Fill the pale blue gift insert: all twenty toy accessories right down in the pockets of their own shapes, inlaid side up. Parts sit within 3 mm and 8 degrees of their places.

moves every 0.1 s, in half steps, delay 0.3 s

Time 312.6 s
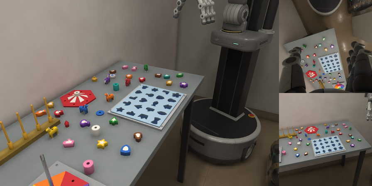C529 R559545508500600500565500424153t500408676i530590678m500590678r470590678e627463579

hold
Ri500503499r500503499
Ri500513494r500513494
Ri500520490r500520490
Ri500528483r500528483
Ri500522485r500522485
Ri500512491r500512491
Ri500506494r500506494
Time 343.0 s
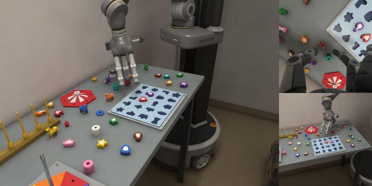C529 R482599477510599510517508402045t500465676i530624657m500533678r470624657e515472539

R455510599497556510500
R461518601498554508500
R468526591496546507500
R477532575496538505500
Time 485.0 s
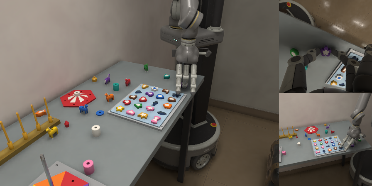C529 R550612476500600500485500401036t500471676i530622659m500530678r470620661e547463535

R463472428500504500500
R466498433i500496503r500499501
R473522446500502500500r500495503
R481526461
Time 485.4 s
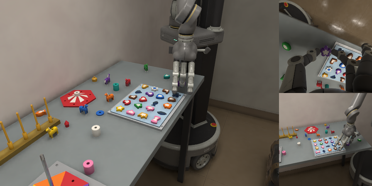C529 R544604463500600500483500402035t500471676i530614666m500529678r470617664e544464533

R489518476498502499500r500498501
R495508490r500498501
hold
hold
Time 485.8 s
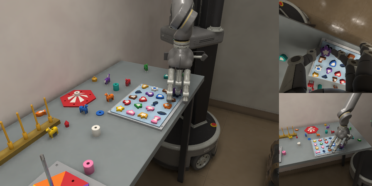C529 R539608452500600501481501402035t500471676i530611668m500529678r470612667e541470525

hold
hold
hold
hold
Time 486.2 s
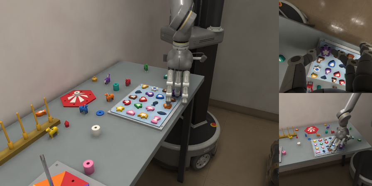C529 R538608452500600500480500402035t500471676i530611668m500529678r470611667e540471524

R500502500
R498504501500502500500
R498506501
R500506500
R500506500
R500506500
R500504500
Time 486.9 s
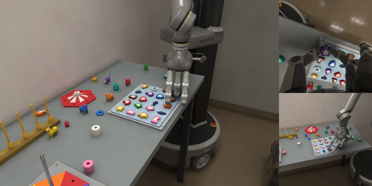C529 R538609452500600500480500402035t500471676i530611668m500529678r470611667e540472523

R500502500
hold
hold
hold
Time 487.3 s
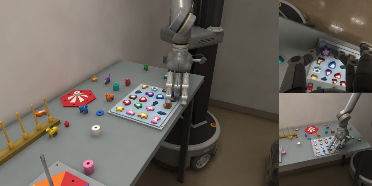C529 R538610452500600500480500402035t500471676i530611668m500529678r470611667e540472523

Rt500502500m500496499
R500498500t500501500m500499500
R500496500t500499500m500501500
R500494500t500498500m500502500
R500490500t500496500m500503500
R499482504500498500500t500495500m500504500
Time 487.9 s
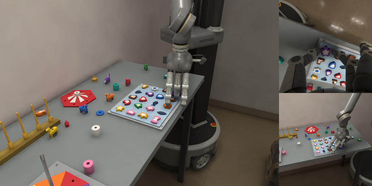C529 R538610452500600500480500402036t500470676i530611668m500529678r470611667e540472523

R499468518500488500500i500506496r500506496
R497462537500474500500i500510493r500510493
R493470558500458500500i500510492r500511492
R491486577500446500500i500508494r500508494
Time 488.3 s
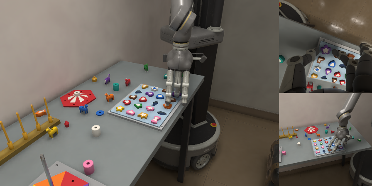C529 R538608452500600500480500402042t500467676i530611668m500532678r470611667e540471524

R489496597502432501500r500505496
R489498610502424501500i500503497
R489500612502420501500
R488502609502422501500i500502498
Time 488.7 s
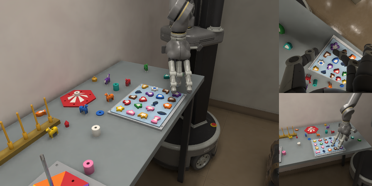C529 R537602461500600499504499400046t500465676i530620661m500534679r470621660e539464535

R489514597502432499500i500505496
R493526579502444499500
R494524555502460501500i500503497
R496516534502476501500
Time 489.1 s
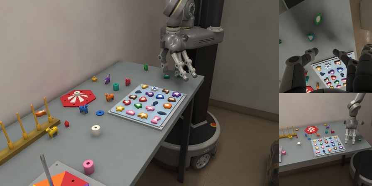C529 R534602488499600499565500424046t500465676i530621660m500534679r470624657e540457552

R499508518500488500500
hold
hold
hold
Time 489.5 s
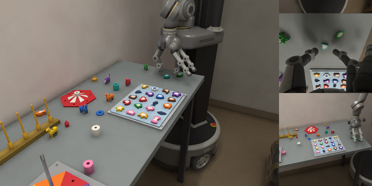C529 R533607501500600500586500448046t500465676i530625657m500534679r470624657e539455556

hold
hold
hold
R500504500500502500500t500506500m500494500
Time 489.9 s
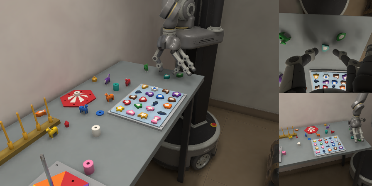C529 R533607502500600500586500450046t500465676i530625657m500534679r470624657e539455557

R500510500
R500514500t500506500m500494500
R500516500t500506500m500494500
R500520500t500506500m500494500
R500520500t500506500m500494500
R500514500t500506500m500494500
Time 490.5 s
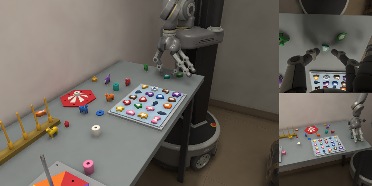C529 R533609502500600500586500449036t500470676i530625657m500529678r470624657e538456555

R500508500t500506500m500494500
Rt500502499i500499501m500496498
R498498499500502500500t500503498i500494505m500494497r500497503
R494490494500512500500i500493506r500495504
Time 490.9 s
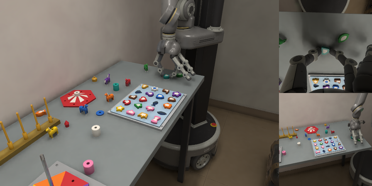C529 R533613502500600500586500449024t500475676i530625657m500523679r470624657e536458551

R488482486500524500500i500493506r500494505
R478470475500538500500i500492506r500495504
R471460466500550500500r500494504
R464458462501560498500
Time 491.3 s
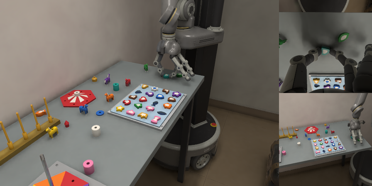C529 R532612501500600500584500446024t500476676i530621660m500523678r470622660e536458551

R459464456501568498500i500497502r500495503
R458480452500572500500r500496503
R458494452500572500500
R460500454500572500500
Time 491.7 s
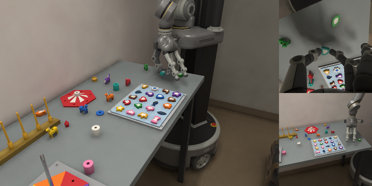C529 R528605496500600500564500423024t500476676i530613666m500523678r470615664e538457553

R458500454500572500500
R458500454499572502500
R460500454499572502500
R460500454500572500500
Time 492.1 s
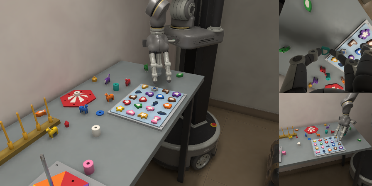C529 R518602485501600500514500401024t500476676i530612667m500523678r470611667e535459548

R458500454499570502500
R458504454499570502500
R460508454499570502500
R464518460498562501500
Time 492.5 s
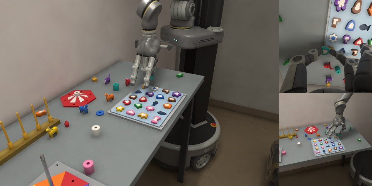C529 R508602474501600500453501412024t500476676i530611667m500523678r470610668e533464540

R472528468498550499500
R479526479498536499500
R488518486499522502500
R495506494499510502500
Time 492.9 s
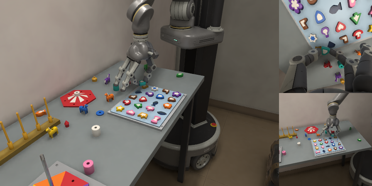C529 R499604464500600500415500447024t500476676i530611667m500523678r470610668e531470530

R498502499
hold
R500500500
hold
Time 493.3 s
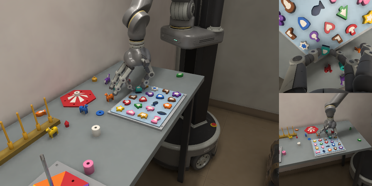C529 R496608460500600500406500465024t500476676i530611667m500523678r470610668e530473526

hold
hold
hold
R500502500
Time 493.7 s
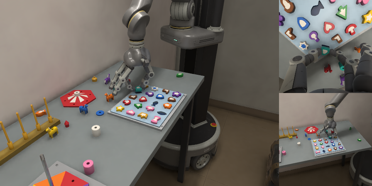C529 R496608460500600500406500465024t500476676i530611667m500523678r470610668e530473526

R501504498500498500500
R501506498
R500506500
R500506500
R500508500
hold
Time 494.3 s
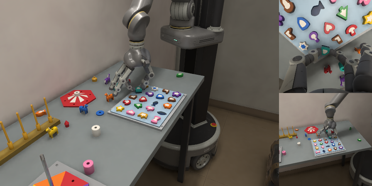C529 R496609460500600500407500464024t500476676i530611667m500523678r470610668e530474525

hold
hold
Rt500502499m500496499
R500498500t500501500m500499500
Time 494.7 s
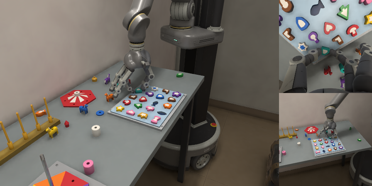C529 R496610460500600500407500464024t500476676i530611667m500523678r470610668e529474525

R500496500t500499500m500501500
R500494500t500498500m500502500
R500490500t500496500m500503500
R501482502500502500500t500495500m500504500
R511468512500508500500t500494500i500506496m500505500r500507495
R527462523501516498500i500510493r500510492
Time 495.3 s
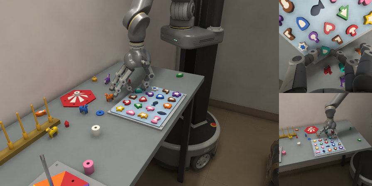C529 R496610460500600500407500464026t500475676i530611667m500524678r470610668e530474525

R543470536503528497500i500510492r500511491
R556486549503538497500i500507494r500508494
R570496557505544497500i500503497r500505496
R578498566505550497500i500505496
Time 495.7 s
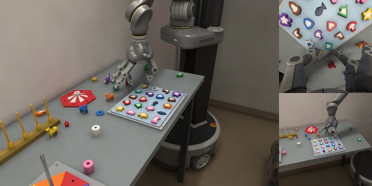C529 R500603463501600500404501473038t500469676i530619662m500529678r470617663e533470529

R581500569505554497500
R581500571507554498500i500505496r500504496
R580500568507552496500i500502498r500505496
R582500567507552496500
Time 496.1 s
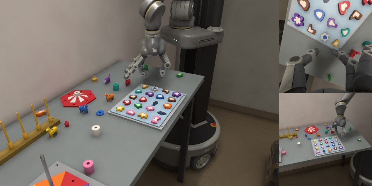C529 R516602477503600502400503508039t500468676i530622660m500530678r470621660e542463536

R581500569509552499500i500501499
R580502566509552499500r500501499
R570514559507546498500
R556524549507536498500
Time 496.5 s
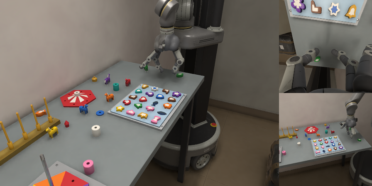C529 R534602492506600505412503547039t500468676i530623659m500530678r470624657e551457546

R540522533504526499500
R525516520502516499500
R512508510
R501502502502502501500
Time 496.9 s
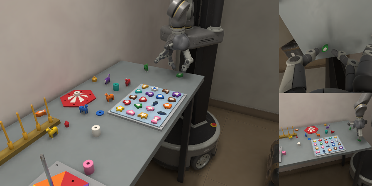C529 R548605504509599507432501573039t500468676i530623658m500530678r470625657e556454552

hold
hold
hold
R500500500
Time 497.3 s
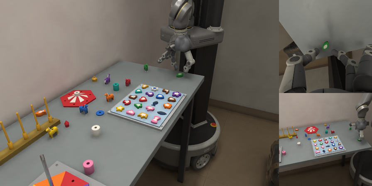C529 R551607506509599508436500577039t500468676i530623658m500530678r470625657e557454552

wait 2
R500512500500498500500t500504500i500501499m500495500
R500524500500496500500t500505500m500494500
R500528500t500505500
R500524500t500505500i500502498m500494500
R500514500t500505500m500494500
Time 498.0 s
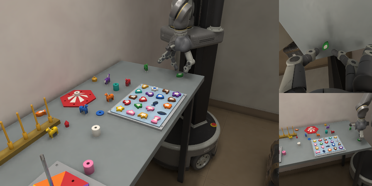C529 R551608506509599508435500576038t500468676i530623658m500529678r470625657e557455550

R500506500t500505500m500494500
Rt500505500m500494500
R499498498498498499500t500501500m500498499
R494490486500488500500t500502499i500500499m500495498r500497503
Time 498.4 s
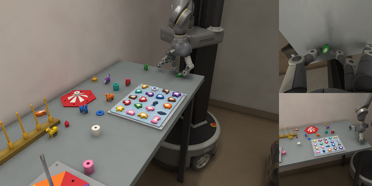C529 R551613506509599508434499575024t500474676i530622659m500521678r470625657e556457545

R488482469500476500500i500498502r500494505
R482470449500460500500t500504499i500497502m500494498r500494505
R475462432500446500500i500499501r500495504
R469460415500432500500i500499500r500494504
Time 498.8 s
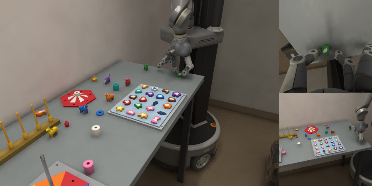C529 R550613505509599508433500574020t500476676i530622660m500520679r470625657e556457545

R466466406500424500500
R465480402500422500500i500501499r500494504
R465494402500422500500i500495503r500496503
R465500402500422500500
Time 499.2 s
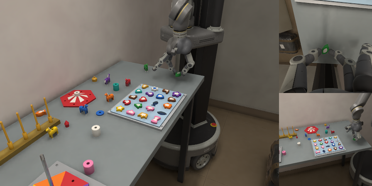C529 R545604490505599511408500540019t500476676i530616664m500519678r470617663e555458542

R463500401500422500500
R465500403500422500500
R465500403498420499500
R465500403498420499500
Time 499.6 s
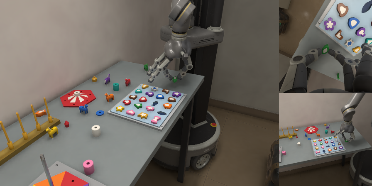C529 R537602468498599512402500481019t500476676i530613666m500519678r470611667e550465530

R463500403498420501500
R465504403498422501500
R466508406498424499500
R469518417498432499500
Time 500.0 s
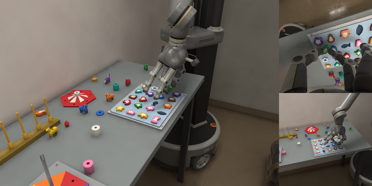C529 R529602446492599509430501428019t500476676i530611667m500519678r470611668e544474519

R472528433498444501500
R482526455498460501500
R490518470498476499500
R496508486498488499500
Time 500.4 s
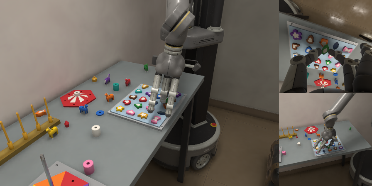C529 R521604426489599503480501402019t500476676i530611667m500519678r470611668e538486509

R499502498
R500498500498500501500
hold
hold
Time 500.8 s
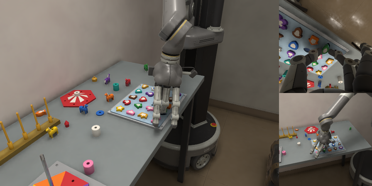C529 R518608418488599501502501400019t500476676i530611667m500519678r470611668e535493505

hold
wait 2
R499502498500502500500
R497504495
R499506498
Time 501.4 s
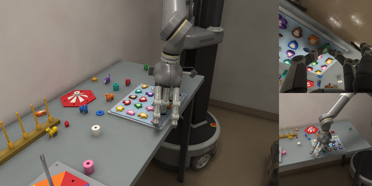C529 R518608418488599500502500400019t500476676i530611667m500519678r470611668e535492505

R500506500
R500508500
R500508500
hold
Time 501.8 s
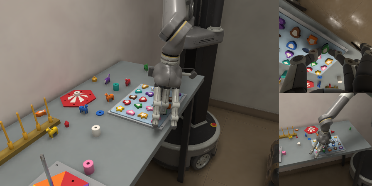C529 R518609418488599500501500400019t500476676i530611667m500519678r470611668e535493505

hold
hold
hold
hold
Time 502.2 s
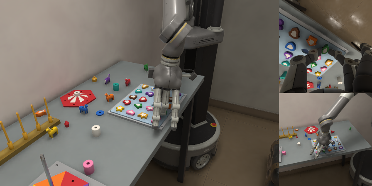C529 R518610418488599500501500400019t500476676i530611667m500519678r470611668e535494504

hold
hold
R500498500
R500492500
R500488500
R500488500
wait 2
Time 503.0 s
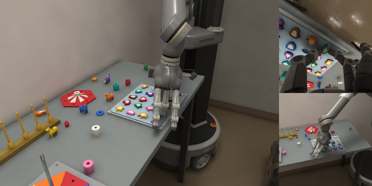C529 R518609418488599500501500400019t500476676i530611667m500519678r470611668e535494504

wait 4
R500504500
R500510500
R500512500
R499508502
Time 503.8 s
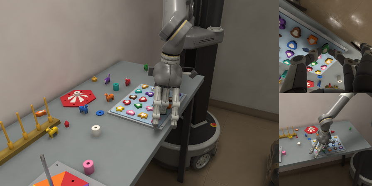C529 R518608418488599500501500400019t500476676i530611667m500519678r470611668e535493505

R499504502
hold
R500502500
hold
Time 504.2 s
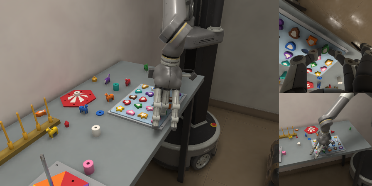C529 R518610418488599500501500400019t500476676i530611667m500519678r470611668e535494504

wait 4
R500500500t500502499m500498499
Rt500499500m500499500
R500498500t500498500m500501500
R498496501500502500500t500497500m500503500
R484490505499506504500t500496500m500504500
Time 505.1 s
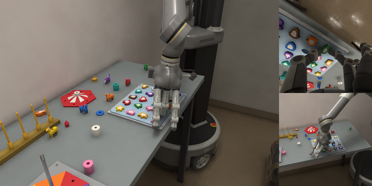C529 R518610418488599500501500400020t500476676i530611667m500519678r470611668e535494504

R464480510498510508500t500496500i500501499m500505500r500501499
R441468515495514511500t500498500i500507495m500504500r500507495
R420460522493520517500i500510493r500510492
R403472525490526520500t500501500r500511492
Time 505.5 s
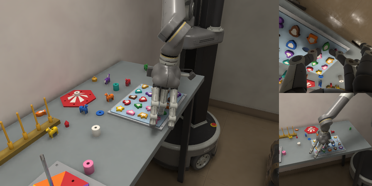C529 R515609418486599500498500400026t500473676i530611667m500522678r470611668e535493505

R391488521489528524500i500507495r500508494
R383498521489528524500i500504496
R384500517484528524500r500501499
R385500515482528524500i500502499r500501499
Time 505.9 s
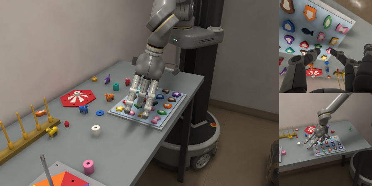C529 R497602423473596497481492402031t500472676i530621660m500525678r470622660e535488509

R386500511482526524500
R386498505482524524500r500502498
R386498503480524523500
R385492500478524525500
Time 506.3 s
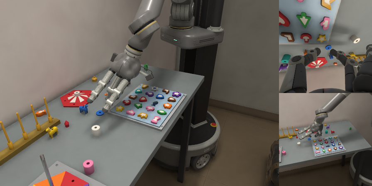C529 R470602426456590494464476410030t500472676i530624657m500525678r470623659e534488509

R386488497478524525500r500503497
R386486490476522524500
R385488488474522523500e477550478
R383488487474520523500e473558479
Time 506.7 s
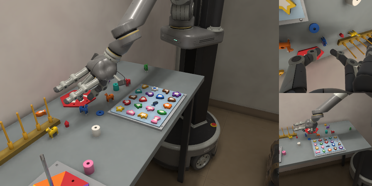C529 R445601427440580491453456423030t500472676i530625657m500525678r470622659e532494505

R384488483475518522500
R400490480475514520500
R417492483478512516500
R443494487486508512500
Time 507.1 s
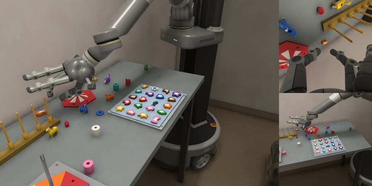C529 R419597425426567489450436441030t500472676i530625657m500525678r470623659e527505501

R463496491491504510500
R483498493
hold
hold
